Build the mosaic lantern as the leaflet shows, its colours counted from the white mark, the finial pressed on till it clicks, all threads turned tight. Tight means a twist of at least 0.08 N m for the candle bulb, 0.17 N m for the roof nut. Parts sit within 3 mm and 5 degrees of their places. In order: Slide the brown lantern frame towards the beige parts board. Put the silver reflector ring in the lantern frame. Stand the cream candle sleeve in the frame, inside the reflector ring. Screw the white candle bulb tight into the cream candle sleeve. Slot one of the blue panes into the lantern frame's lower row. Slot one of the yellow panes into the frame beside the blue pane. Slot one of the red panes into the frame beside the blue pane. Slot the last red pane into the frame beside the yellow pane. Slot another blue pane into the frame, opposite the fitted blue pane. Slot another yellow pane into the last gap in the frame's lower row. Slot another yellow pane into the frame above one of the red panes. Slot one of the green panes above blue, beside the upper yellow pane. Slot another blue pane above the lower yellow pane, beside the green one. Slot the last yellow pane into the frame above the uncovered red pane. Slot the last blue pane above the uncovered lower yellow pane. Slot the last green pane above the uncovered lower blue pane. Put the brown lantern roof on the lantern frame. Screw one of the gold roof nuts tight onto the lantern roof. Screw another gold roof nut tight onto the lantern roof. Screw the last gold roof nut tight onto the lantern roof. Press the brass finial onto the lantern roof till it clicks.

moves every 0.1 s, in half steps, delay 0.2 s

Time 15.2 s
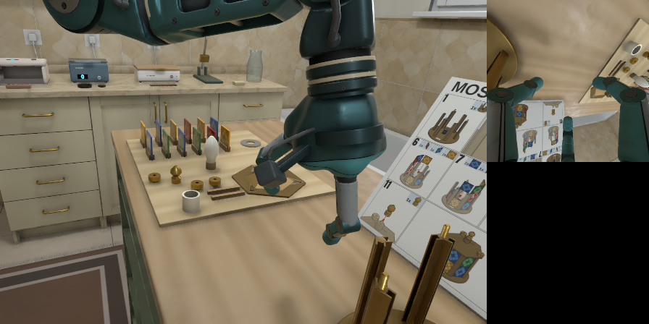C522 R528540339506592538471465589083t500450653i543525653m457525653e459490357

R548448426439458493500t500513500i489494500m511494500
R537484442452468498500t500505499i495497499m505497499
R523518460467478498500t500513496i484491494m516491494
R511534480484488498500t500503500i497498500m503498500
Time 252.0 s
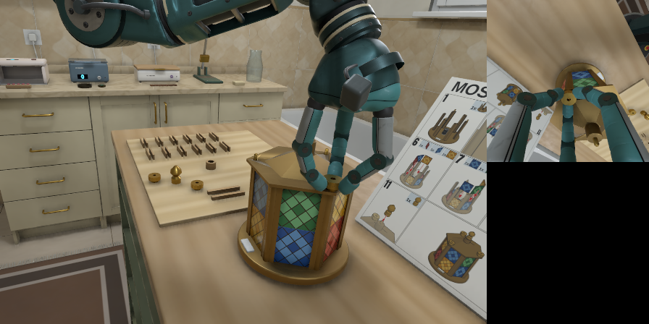C522 R531537343500600500436500577017t500484652i515509652m485509652e456495369

R498502501500538500500t500523486i468482475m531482477
R498502501498538501500
R498502501500536500500i468482476m531483477
R499500503500536500500
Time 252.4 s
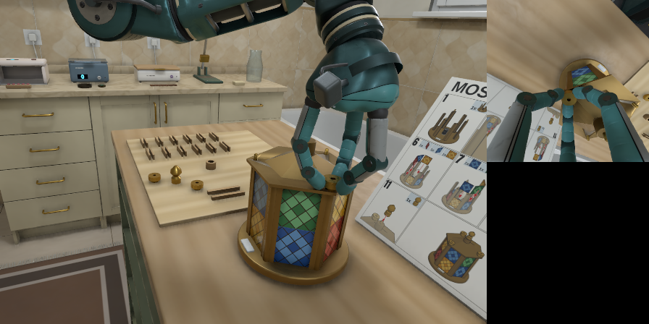C522 R531537343500600500458500591017t500485651i515509652m485509652e459492370

R501500502500538500500
R503502503500538500500
R505502502500538500500i471484478m534482476
R505502502500538500500
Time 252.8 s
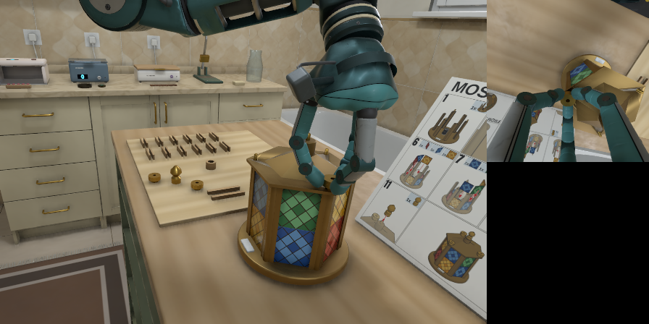C522 R530537343500600500482500598016t500485651i513508651m483510653e463489370

R505502502500538500500
R505502502500538500500
R505502502500530500500
R506502500i471485478m534481475
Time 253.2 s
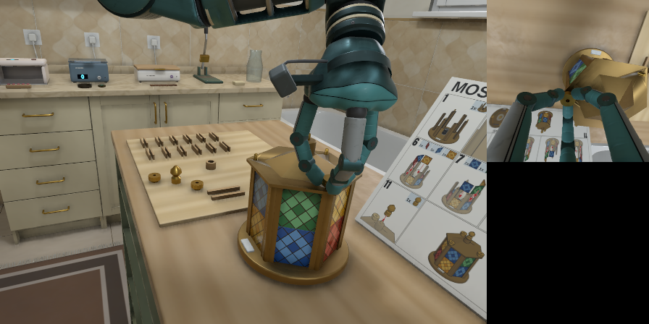C522 R530537343500600500508500600017t500485651i513508651m483510653e467485370

Ri470485478m534481475
R506502498500504500500i470485477m534481475
Ri470485478m534481475
Ri470485478m533481475
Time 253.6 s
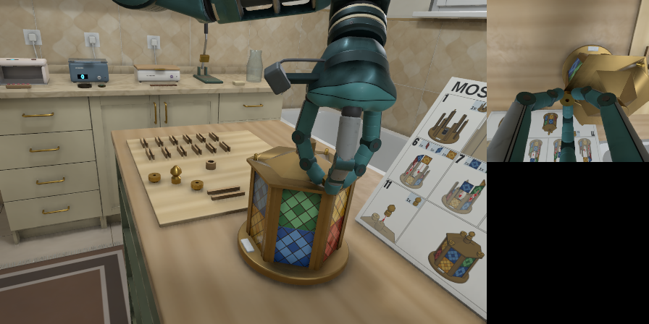C522 R530537344500600500514500599017t500484651i513508651m484510653e468483370

R506502498500504500500i470485478
R506502498500510500500i470485478
R506502498500512500500i470485478
Ri470485478
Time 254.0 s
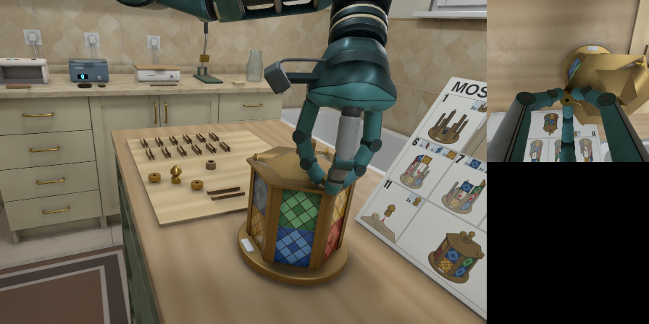C522 R530537344500600500517500599017t500484651i513508651m484509653e469482370

Ri470485478
Ri470485478
R503502497i470485478
R503502497499504498500i471485478
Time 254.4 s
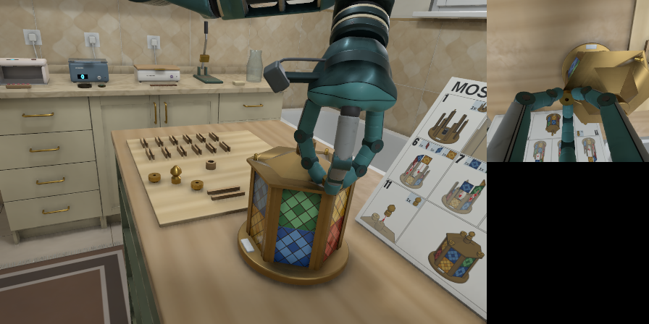C522 R531537344499600500520500598017t500483652i513508651m485509652e469481370

R503502497499508498500i471485478
R503502497500510500500i471485478
Ri471485479
Ri471485479
Ri471485479m530482477
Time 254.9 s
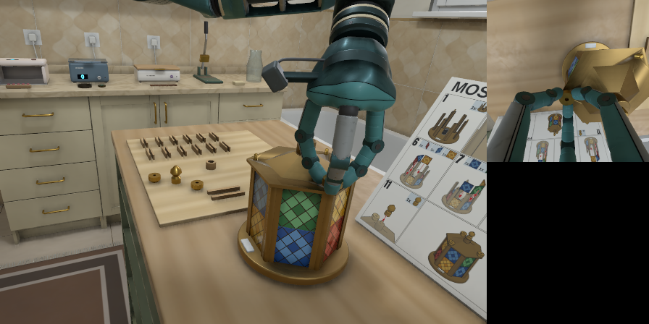C522 R531537344500600500525500597017t500482652i513508651m485509652e470480370

Ri471485479m530481477
Rt500514494i484492491m517490490
R502500495t500499500i499500500m501500500
Ri501500500m499500500
Rt500499500i501501500m499501500
Rt500498499i501500499m499501499
Rt500497500i501500499m499501499
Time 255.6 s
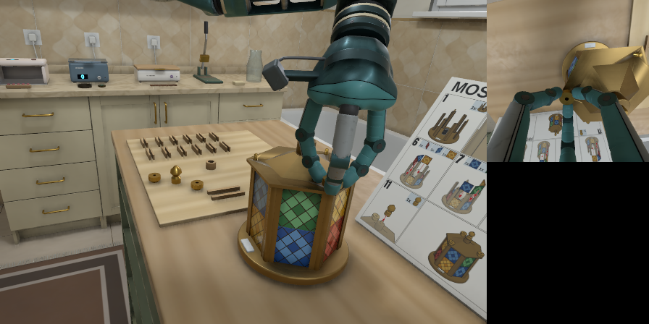C522 R531536344500600500525500597021t500480652i516509652m483510653e470480370

Ri501501499m498501499
hold
R501502502
hold
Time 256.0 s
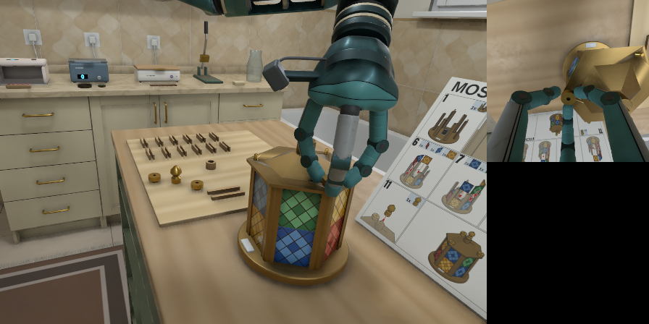C522 R531536343500600500525500597027t500478652i518510652m481511652e470480370

R501502502
Ri502501500m499501500
R500500500t500499500
Ri503501501
hold
Rt500499501
hold
R502504499500478500500t500499500
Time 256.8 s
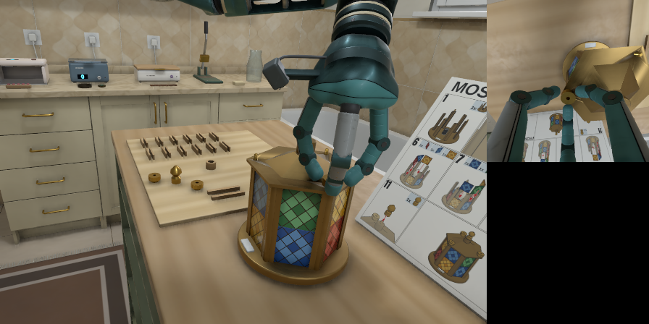C522 R531536343500600500525500597030t500477652i520512652m480512652e470480370

R502504499500436500500
R500502500500404500500
R498502501499394498500
R497502499499394498500
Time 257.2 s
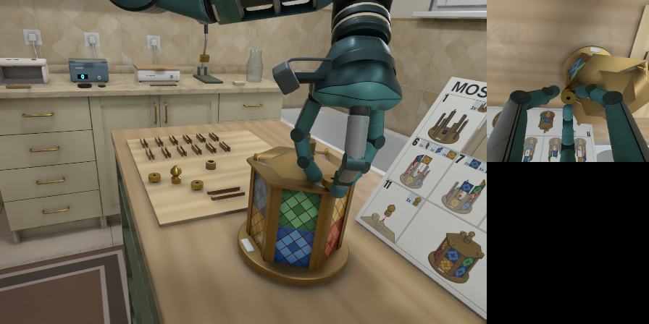C522 R531536344499600500487500599031t500476652i520512652m480512652e464487370

R497502499500392500500
R501502497500414500500
R501502497499456498500
hold
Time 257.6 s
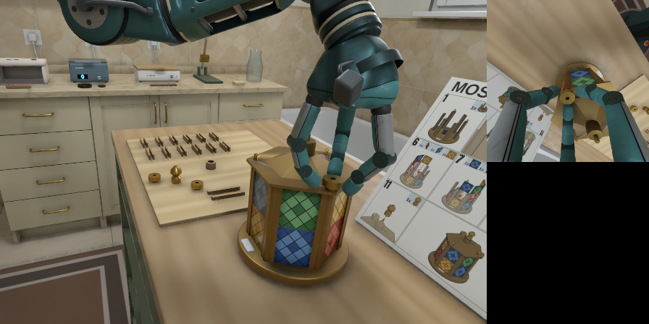C522 R531536344500600500425500566031t500476652i520512652m480512652e455495368

hold
R501504502t500502500i498499500m501499500
R500506500500502500500t500504500i496498500m503498500
R500506500500504500500t500504500
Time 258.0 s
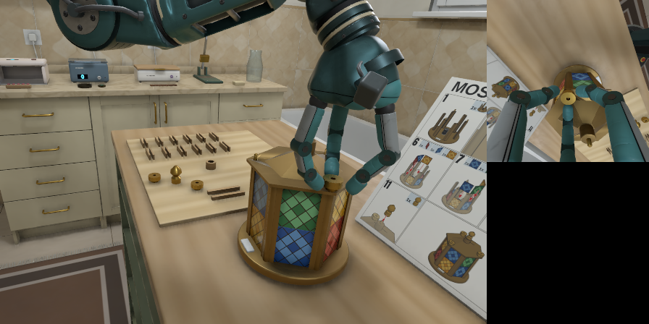C522 R531536343500600499422501562031t500476652i520512652m480512652e454496368

Rt500504500i496498500m503498500
R500502500501504502500t500504500i496498500m503498500
Rt500504500i496497500m503498500
R501502502500502500500t500502500i500500499m499500500
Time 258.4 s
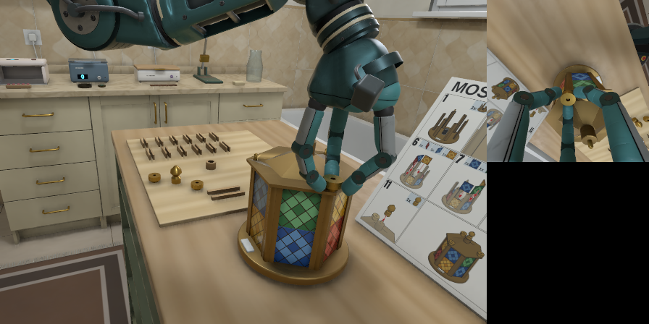C522 R531537343500600500423500564022t500481652i516509653m483510652e455496368

R501502502500504500500t500509496i487493493m512493494
R500504500500514500500t500518490i476486484m523487485
R500502500500526500500
R501502502499530498500m522487486
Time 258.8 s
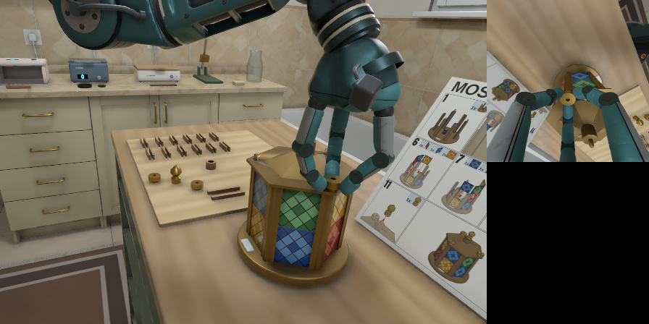C522 R531537343500600500427500568018t500483652i515508652m484509652e455495368

R501500502500532500500t500518490i475486483m525485483
R503500501500532500500t500521488i472484480m528484480
R503500501500532500500t500523486i470483477m531482477
R503500501499532498500
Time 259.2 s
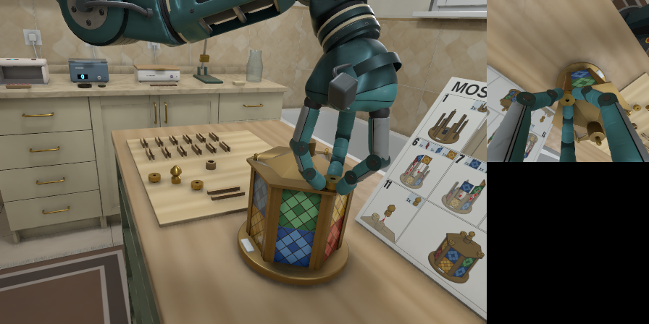C522 R531537343500600500443500582017t500483651i514508652m484509652e457494369

R504500498500532500500i471484478m529483478
R503500497500522500500m528484479
hold
hold
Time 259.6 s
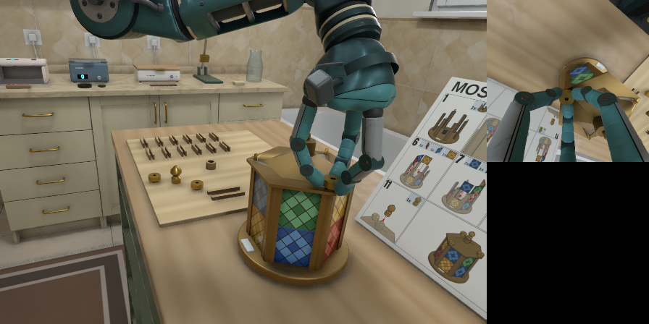C522 R531537344500600500459500591017t500481652i513508651m486508651e460492370

R503500497500508500500
R503500497500512500500
R503500497500510500500
hold
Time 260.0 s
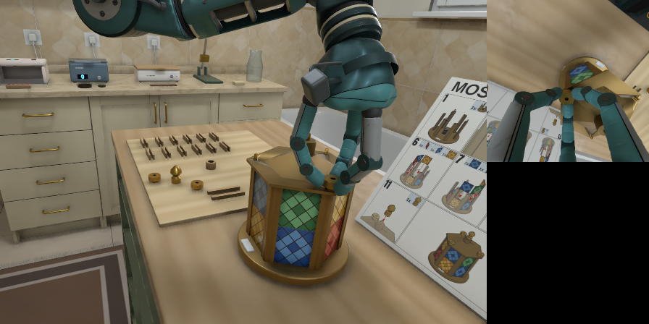C522 R531537344500600500463500593017t500481652i513508651m486508651e460491370

Rt500526485i472483479m527483480
Ri473483479m527483480
Rt500520489i479487485m521487486
Rt500507497i492495496m508495496
Rt500499500i501500500m499500500
R502500495t500499500
Rt500498500i501501500m499501500
Rt500498500i501500499m499501499
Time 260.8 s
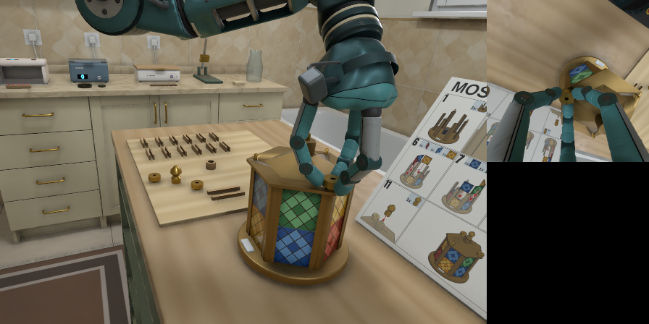C522 R531537344500600500464500593021t500480652i515509652m484509652e460491370

Rt500497500i501501499m498501499
hold
Rt500499500
hold
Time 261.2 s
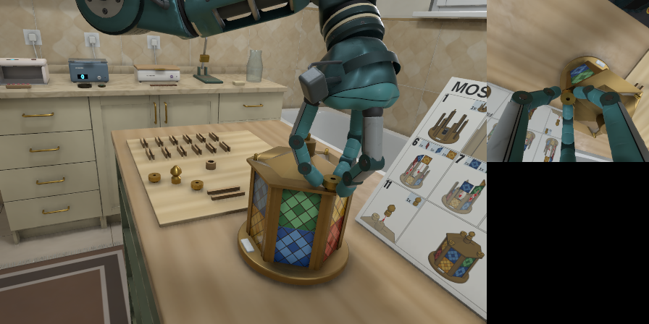C522 R531536343500600500465500594026t500477652i517510652m482510651e461491370

hold
R501500502
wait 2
R500502500
hold
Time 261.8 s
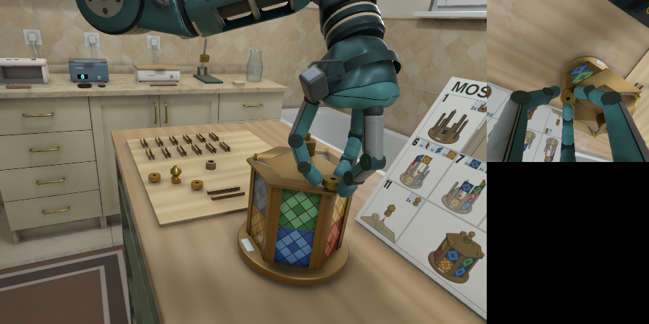C522 R531536343500600500465500594027t500477652i517510651m481511651e461491370

hold
R500468500t500495500i506504501m495503501
R496438502500506496500i507504501
R485432511498524486500m495503501
R468454522498544475500t500498500
R456480531499560461500i502501500
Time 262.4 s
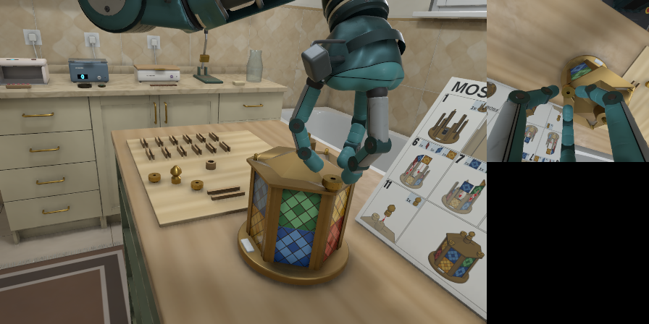C522 R531528344502600500468501595036t500473652i522513652m478513652e460491371

R448504537504570453500
R444518538511572448500m499501500
R442524539517570446500
R439528542524564447500
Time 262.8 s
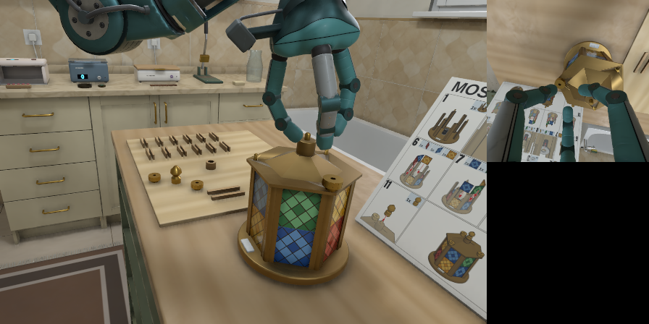C522 R522524350530595494512502599040t500471652i525514652m476514652e446503376

R437532546529560449500
R434540551535554453500
R434548555541552457500
R437552556548550465500
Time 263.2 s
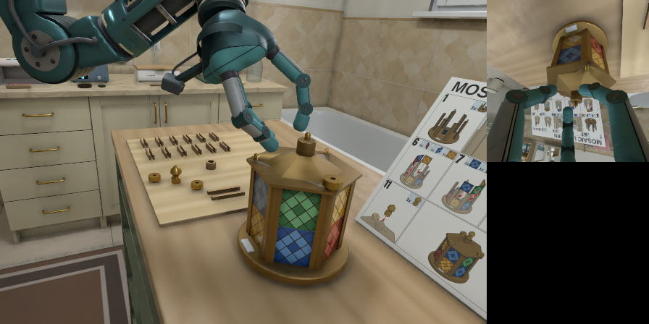C522 R511529359560579489550474583041t500471652i525514652m475514652e424512380

R441554557555550475500
R446554557560552484500
R450554557566554492500
R452548557569556500500
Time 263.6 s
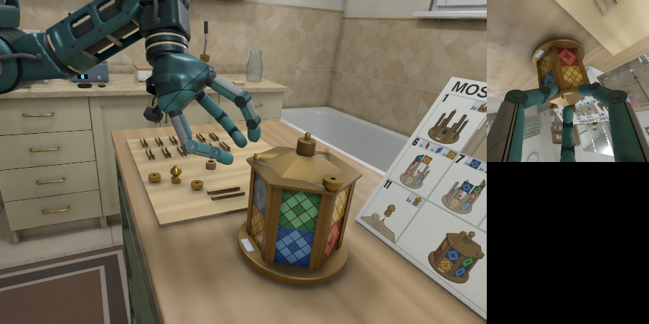C522 R498539371573567489564438546041t500471652i525514652m475514652e405515380

R452538557570558506500
R450530557567560511500
R449522555564562519500
R450516553560562525500
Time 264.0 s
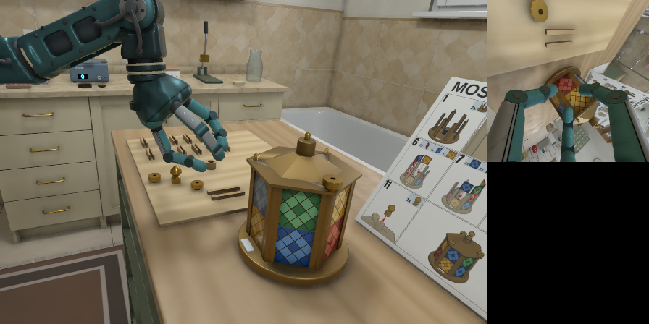C522 R488547383569572492570430485041t500471652i525514652m475514652e396515379

R451508548553562530500
R452504546548564537500
R452500541541564542500
R453500539533566545500
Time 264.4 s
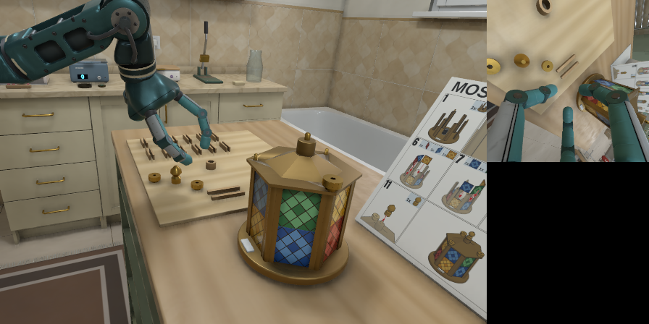C522 R476550394552585496561459432041t500471652i525514652m475514652e394515379

R452502537525566546500
R454510536519566546500
R457522533514564544500
R469546524509548533500
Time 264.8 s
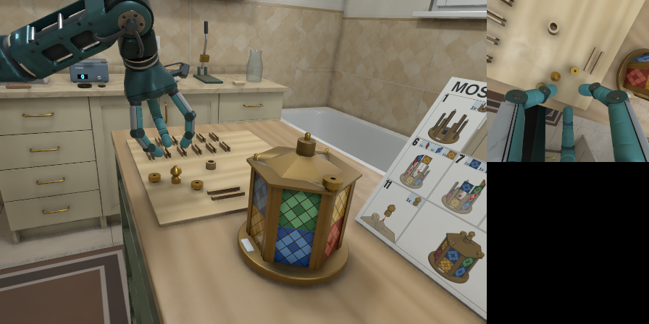C522 R465550402521598498528492404041t500471652i525514652m475514652e396515379

R479562513504530520500
R489556505
R496536502501504502500
R500518500
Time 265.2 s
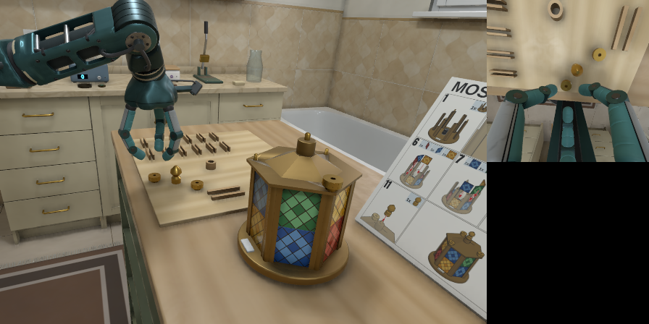C522 R459560406500600500499500400041t500471652i525514652m475514652e394515378

hold
hold
hold
hold
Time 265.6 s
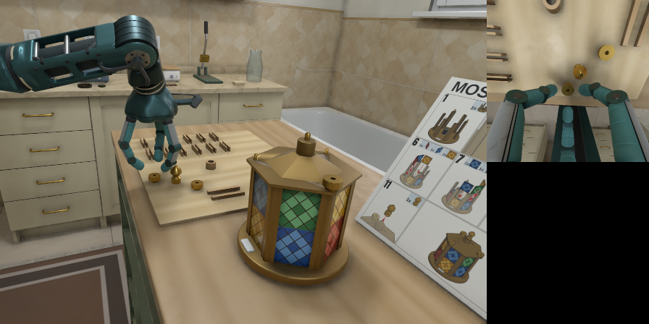C522 R459563406500600500498500400041t500471652i525514652m475514652e393515378

R498522501
R498540501
R498542501500498500500
R500530500
R500518500
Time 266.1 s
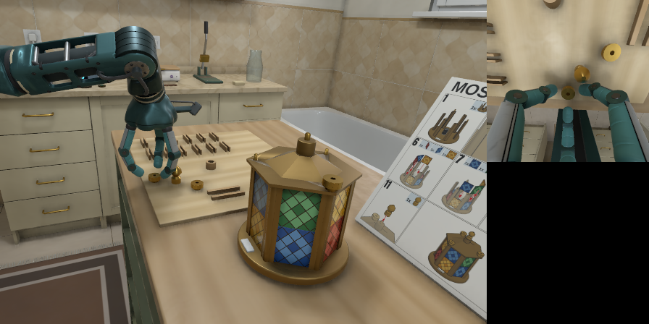C522 R458568406500600500499500400041t500471652i525514652m475514652e393515378

hold
hold
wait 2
Rt500504500i496498500m504498500
hold
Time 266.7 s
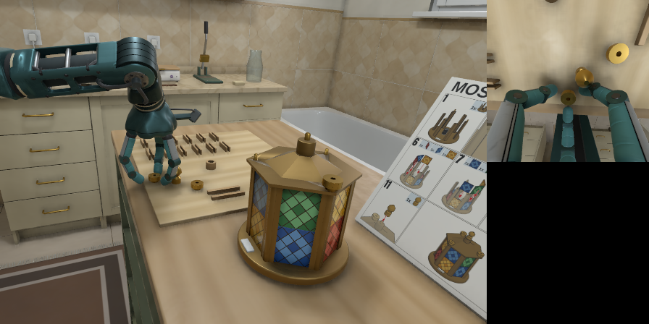C522 R458570406500600500499500400041t500471652i525514652m475514652e393515378

Rt500504500i496498500
Rt500504500i496498500m504498500
Rt500504500i496498500m504498500
Rt500504500i496498500
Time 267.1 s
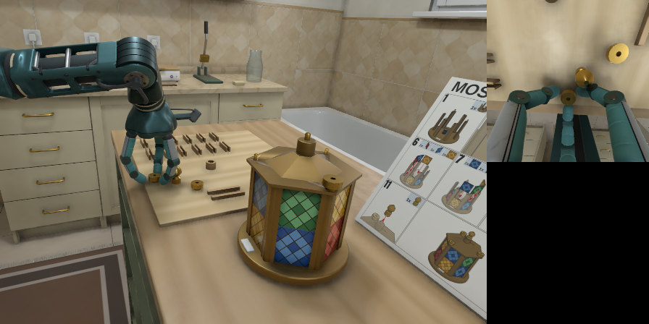C522 R458570406500600500499500400032t500476652i521512652m479512652e393515378

Rt500504500i496498500m504498500
Rt500504500i496498500m504498500
Rt500504500i496498500m504498500
Rt500499500i499500500m501500500
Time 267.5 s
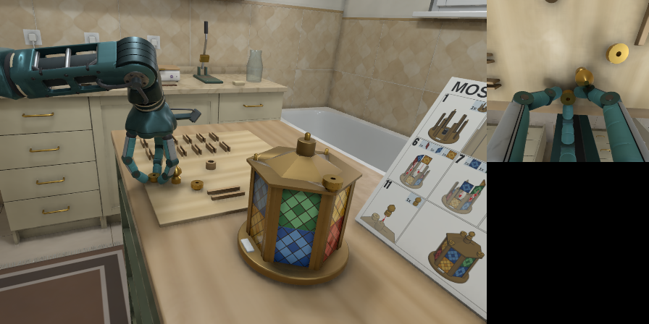C522 R458570406500600500499500400022t500481652i517510653m483510652e393515378

Rt500505497i492495496m507496496
Rt500512494i485491491m515491491
Rt500516492i480488487m520489488
Ri481489488
R504484498
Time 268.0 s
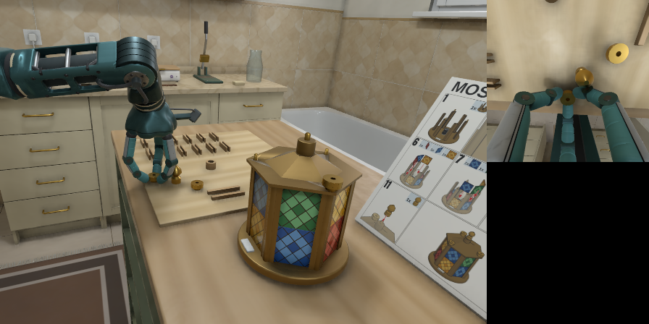C522 R458570406500600500499500400019t500483651i515509652m484509652e393515378

R507454497500502500500
R530428488500506500500
R561418475500514500500i482490490
R591418463500520500500
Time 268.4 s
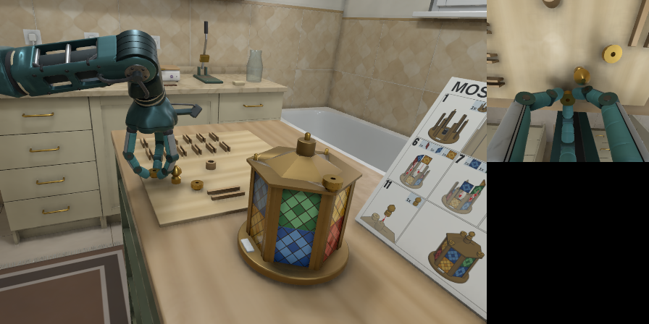C522 R459564406500600500498500400018t500483651i515508651m484509652e395515379

R605426457499524503500
R613434454499524503500
R615438453500526500500
R614438451499526498500
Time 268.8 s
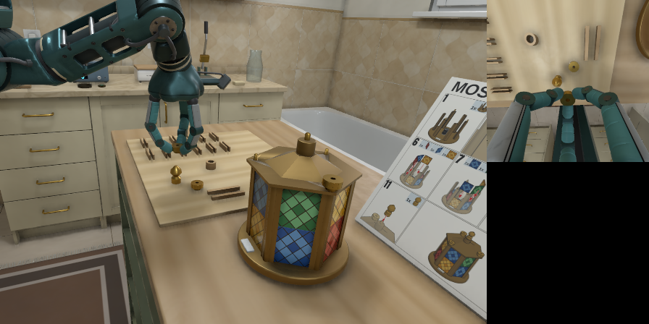C522 R478547398500600500484500401018t500483651i514508651m484509652e416514380

R614440451499526498500
R617442452500526500500
R617444452500526500500
R617446452497526499500
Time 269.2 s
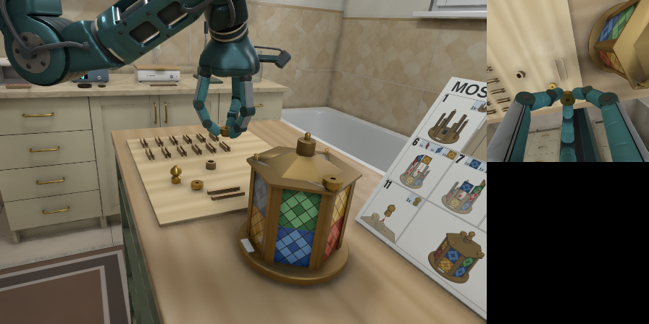C522 R501534388500600501466501406018t500483651i514508651m484509652e440506376

R617450452499526498500
R607466456499524498500
R590490461499520498500
R563516474499514498500
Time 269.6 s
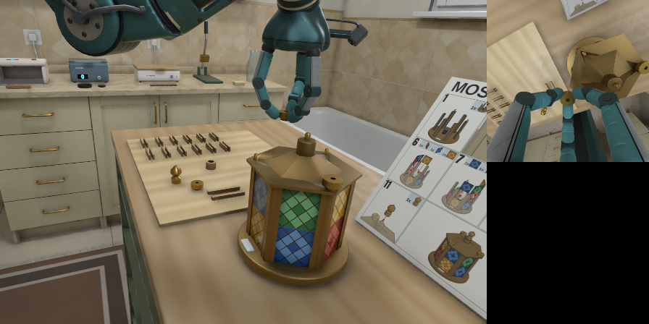C522 R526523378499600501449500414018t500483651i514508651m484509652e459492371

R531532487
R509534496
R500524500
R498514501
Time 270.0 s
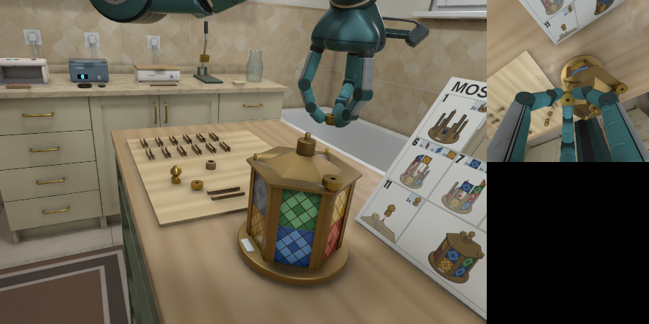C522 R537526373499600501442500419018t500483651i514508651m484509652e464488369

R499506503499500498500
Ri482491490m519488488
hold
hold
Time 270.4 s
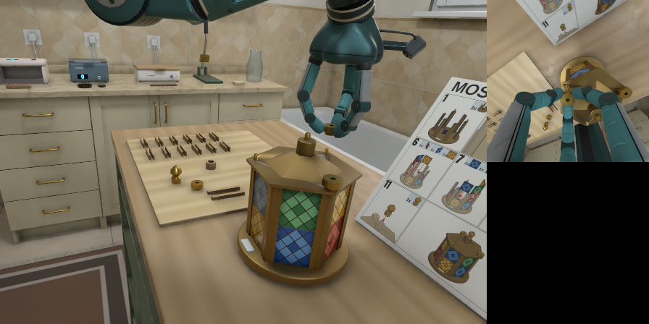C522 R537528373500600500442500419018t500483651i514508651m484509652e463488369

hold
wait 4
R500516500503500501500
R500526500
R500528500
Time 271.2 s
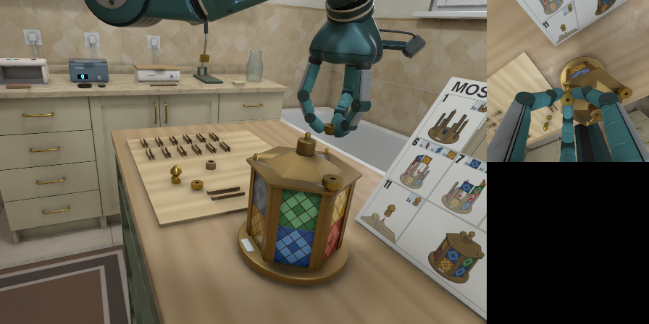C522 R537528373500600500442500419018t500483651i515508651m484509652e463488369

R500522500
R500518500
R500514500i482491490m519488488
R500512500i482491490m519488488
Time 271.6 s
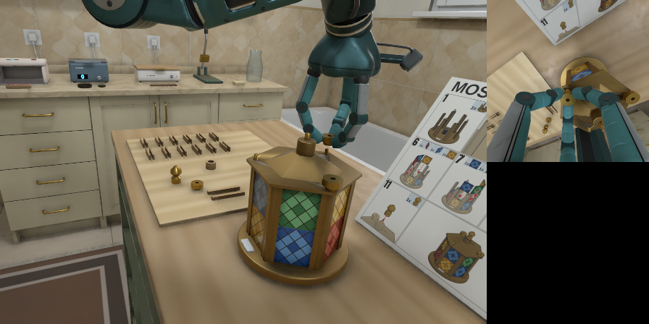C522 R536533373500600501442501419018t500483651i515508651m484509652e462489369

R500510500i482491490m519488488
R500510500i482491490m519487488
R501510502i482491490m519487488
R500508500i482491490m519487488
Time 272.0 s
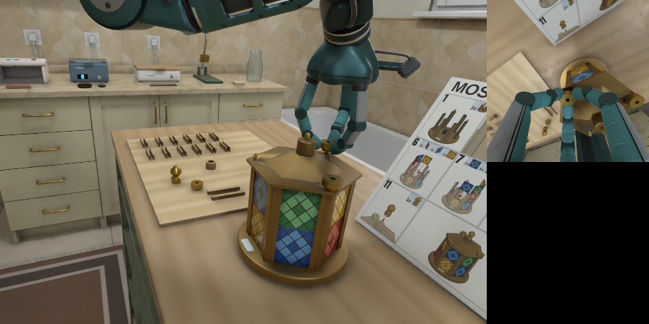C522 R536535373500600501442501419018t500483651i515508651m484509652e462489369

Ri482491490m519487488
Ri482491490m519487488
Ri482491490m519487488
R500504500501504502500i482491490m519487488
R500504500501530502500i482491490m519487488
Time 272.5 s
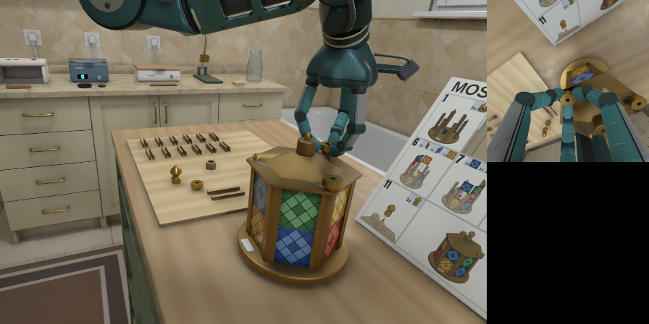C522 R536536373500600501442501419018t500483651i514508651m484509652e462490369

R500504500500558500500i482491490m519487488
R497504499499574498500t499513494i482491490m519487488
R497504499500576500500i482491490m519487488
R497506499500578500500i482492490m519487488
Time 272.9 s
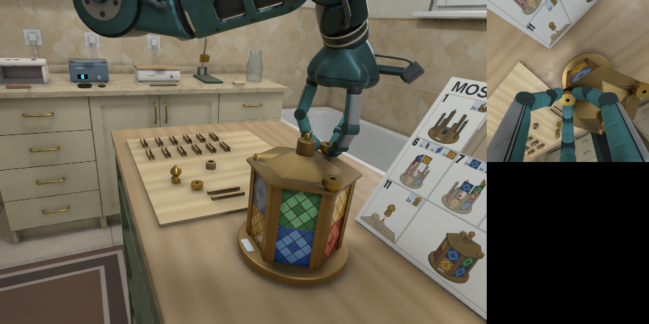C522 R536536373500600502418501442018t500483651i514508651m484509652e458493371

R498504501500574500500t499514493i482492490m519487488
R498504501500548500500t499514493i482492490m519487488
Rt499514493i482492490m519487488
R500504500t499514493i482492490m519487488
